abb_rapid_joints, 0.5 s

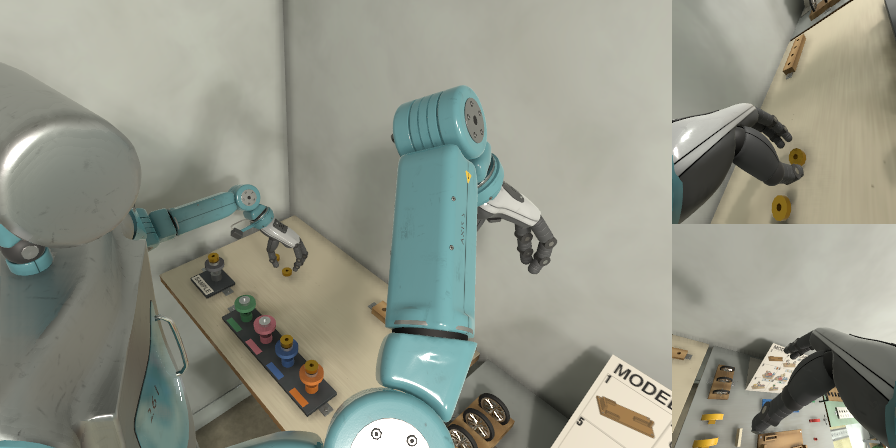R joints 102 6 -55 75 51 -108 53, 552 -30 1295, 0 0 -100, 100 0 0, 96, tips 15 -12 123, 21 106 124, 4 106 125. L joints -8 42 28 82 70 -64 -49, 362 544 838, 0 0 -100, -95 30 0, 38, tips 15 -20 125, 24 -73 126, 6 -73 126. Torso joints 371. Base. Camera 261 -415 1670, 19 79 -59, 98 -22 3
T_ROB_R: MoveAbsJ [102.1,5.7,-55.0,74.7,51.3,-108.3,53.2], vmax, fine, tool0;
T_ROB_R: g_MoveTo 96.0;
T_ROB_R: Set_thumb [15.0,-12.0,123.1];
T_ROB_R: Set_index [21.2,105.6,124.3];
T_ROB_R: Set_middle [4.0,106.3,125.3];
T_ROB_L: MoveAbsJ [-8.3,41.9,27.5,82.0,70.1,-64.1,-49.3], vmax, fine, tool0;
T_ROB_L: g_MoveTo 38.3;
T_ROB_L: Set_thumb [15.2,-20.1,124.7];
T_ROB_L: Set_index [24.1,-73.3,125.7];
T_ROB_L: Set_middle [6.4,-73.4,125.5];
Set_torso [370.8];
Set_base [0.0,0.0,0.0];

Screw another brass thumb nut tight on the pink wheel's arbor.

T_ROB_L: MoveAbsJ [-6.9,40.6,25.8,78.5,69.7,-61.8,-51.3], vmax, fine, tool0;
T_ROB_L: g_MoveTo 38.6;
T_ROB_L: Set_thumb [15.2,-19.3,124.5];
T_ROB_L: Set_index [24.0,-73.9,125.9];
T_ROB_L: Set_middle [6.4,-73.4,125.6];
